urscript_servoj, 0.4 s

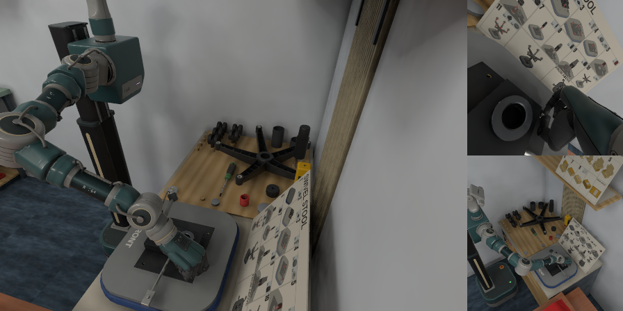R joints 69 75 -98 81 66 -27 21, 547 -497 778, 0 -14 -99, 100 0 0, 0, tips 19 36 106, 18 57 108, 6 44 64, -10 42 57, -21 41 52. Torso joints 665. Base. Camera 741 -842 1429, -20 80 -57, 97 25 2
servoj([1.2125, 1.3137, -1.7052, 1.4077, 1.1463, -0.4750, 0.3674])
rq_move(255)
set_thumb([0.019, 0.036, 0.106])
set_index([0.018, 0.057, 0.108])
set_middle([0.006, 0.044, 0.064])
set_ring([-0.010, 0.042, 0.057])
set_little([-0.021, 0.041, 0.052])
set_torso([0.665])
set_base([0.000, 0.000, 0.0000])

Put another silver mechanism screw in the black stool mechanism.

servoj([1.2183, 1.3167, -1.7015, 1.4204, 1.1307, -0.4915, 0.3793])
set_thumb([0.018, 0.041, 0.104])
set_index([0.020, 0.052, 0.106])
set_middle([0.006, 0.044, 0.065])
set_ring([-0.011, 0.042, 0.057])
